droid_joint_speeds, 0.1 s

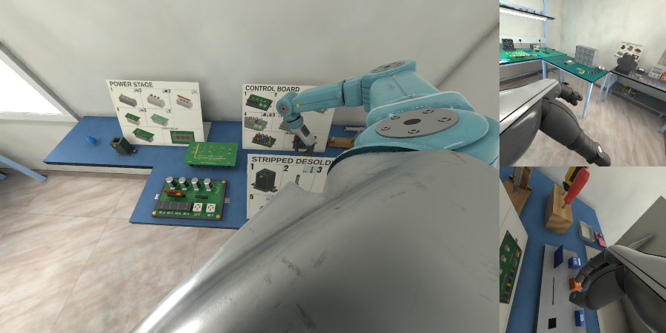R joints 56 73 -85 83 -95 93 2, 271 -527 883, 2 2 -100, -99 -13 -3, 17, tips 15 30 125, 21 63 125, 4 63 126. L joints 133 37 -134 141 66 -106 -148, 421 297 1185, 76 11 -64, 14 -99 0, 96, tips 15 12 123, 21 -106 124, 4 -106 125. Torso joints 404. Base. Head -44 56. Camera 90 -49 1449, 40 -38 -83, -69 -72 0

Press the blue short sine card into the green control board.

[-0.22, 0.11, 0.08, -0.60, 0.58, -0.15, 0.22, 0.82, 0.000, 0.000, 0.000, 0.000, 0.000, 0.000, 0.000, 0.000, 0.000, 0.00, 0.00, 0.00, 0.00, 0.00, 0.00, 0.00, 0.00, 0.000, 0.000, 0.000, 0.000, 0.000, 0.000, 0.000, 0.000, 0.000, 0.000, 0.000, 0.000, 0.00, 0.00, 0.00]
